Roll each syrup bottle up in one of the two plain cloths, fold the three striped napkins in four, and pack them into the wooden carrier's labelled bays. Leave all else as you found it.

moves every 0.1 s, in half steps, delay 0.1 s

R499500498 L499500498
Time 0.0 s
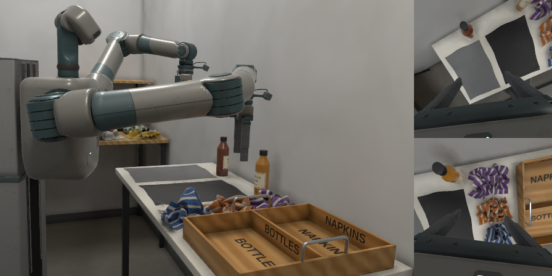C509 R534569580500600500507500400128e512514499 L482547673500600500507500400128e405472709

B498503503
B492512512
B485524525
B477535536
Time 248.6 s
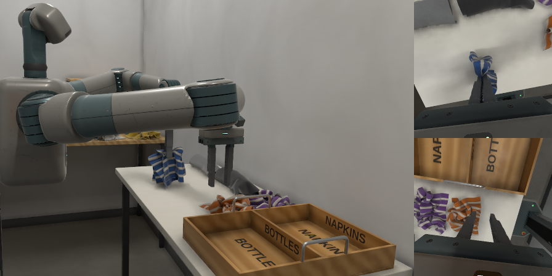C509 R515585543500600500408500461041e505517459 L469585639500600500532500405004e407512698

hold
L496498509
L491498520500498500500
L484496535
L480496544500498500500
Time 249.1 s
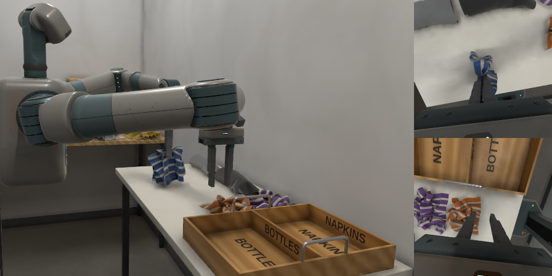C509 R515585543500600500408500461041e505517459 L468584641500600500533500405004e406512698

L476496552500498500500
L475496557500496500500
L474496559
L473496561500496500500e447500519
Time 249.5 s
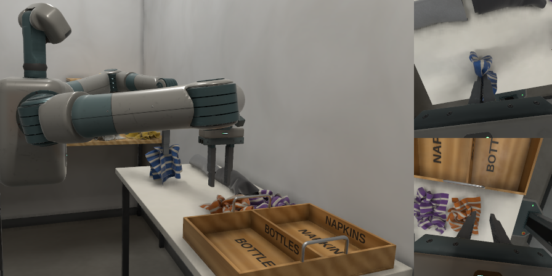C509 R515585543500600500408500461041e505517459 L464583651500600500534500406004e396514703

L473498561
L473500561502498501500
L471502563502498501500
L471502565
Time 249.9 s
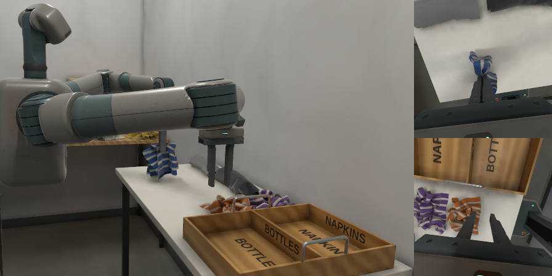C509 R515585543500600500408500461041e505518459 L459583662500600500536500407004e387515706

L471504565500498500500
L471504563500496500500
L472506559
L476508554502496501500
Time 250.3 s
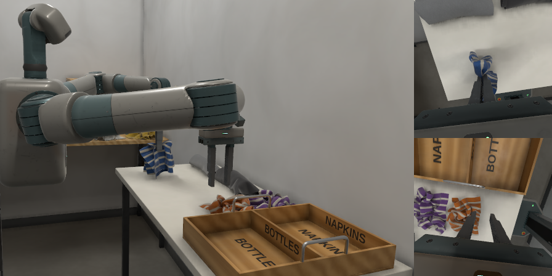C509 R515585543500600500408500461041e505518459 L455584672500600500537500407004e380517708

L480514544506496502500
L484522535511498505500
L491528518517498507500
L498532499523500508500e539490492
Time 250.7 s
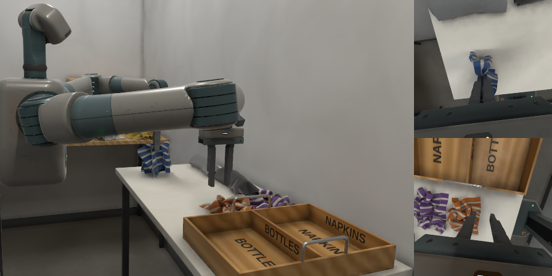C509 R515585543500600500408500461041e505518459 L452587679498600505539505408004e375519709

L506534477525500509500
L515534460526500511500
L517534453526500511500
L517536453526500511500
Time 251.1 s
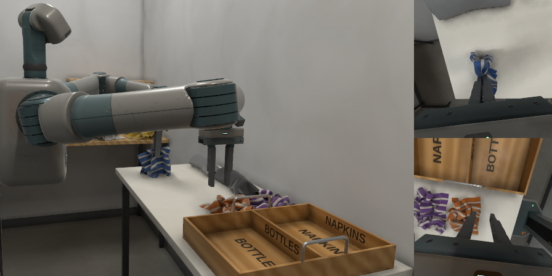C509 R515585543500600500408500461041e505517459 L454592676493598517538519409004e384517708

L516536457525500509500
L515536458525500509500
L515536458525500509500
L515538458526500511500
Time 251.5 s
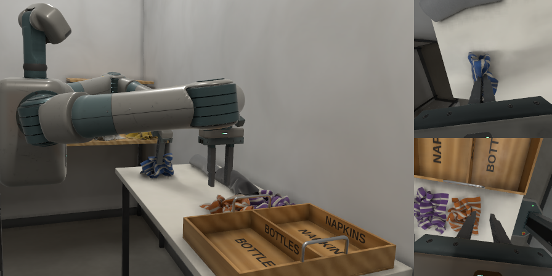C509 R515585543500600500408500461041e505517459 L456598668487594532536534413004e400517702

L515538458526500511500
L514540456526500511500
L516538457525500509500e594512436
L515536458523500508500e592502427
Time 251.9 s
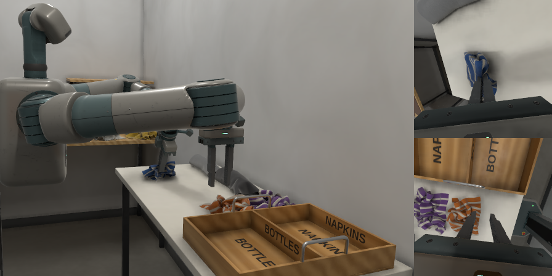C509 R515585543500600500408500461041e505517459 L459604661480587546534550420004e418519693

L514530462521500508500e584490425
L513524466519500507500e572494432
L510516470515500506500
L507514475511500505500
